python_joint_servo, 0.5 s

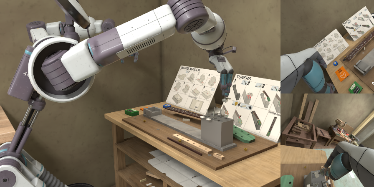R joints 146 25 -126 85 103 -109 159, 764 -226 266, -2 -8 -100, -35 -93 8, 0, tips 21 46 153, 25 68 156, 9 54 86. L joints 63 109 -25 121 93 -57 26, 562 515 353, 0 0 -100, -100 0 0, 42, tips 21 -15 153, 21 -100 155, 9 -54 93. Torso joints 422. Base. Camera -19 -1274 566, 33 92 -23, 94 -35 -4
right.servo_j([2.541, 0.434, -2.191, 1.492, 1.789, -1.910, 2.775])
right.gripper.move(0.000)
right.move_thumb(0.021, 0.046, 0.153)
right.move_index(0.025, 0.068, 0.156)
right.move_middle(0.009, 0.054, 0.086)
left.servo_j([1.101, 1.901, -0.445, 2.117, 1.623, -0.987, 0.460])
left.gripper.move(0.042)
left.move_thumb(0.021, -0.015, 0.153)
left.move_index(0.021, -0.100, 0.155)
left.move_middle(0.009, -0.054, 0.093)
torso.move(0.422)
base.move(0.000, 0.000, 0.000)

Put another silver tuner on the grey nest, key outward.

right.servo_j([2.459, 0.408, -2.204, 1.356, 1.904, -1.937, 2.955])
right.move_thumb(0.022, 0.050, 0.152)
right.move_index(0.025, 0.064, 0.155)
left.servo_j([1.105, 1.903, -0.448, 2.117, 1.627, -0.985, 0.457])
left.move_thumb(0.021, -0.015, 0.154)
left.move_index(0.021, -0.101, 0.155)
left.move_middle(0.009, -0.055, 0.093)
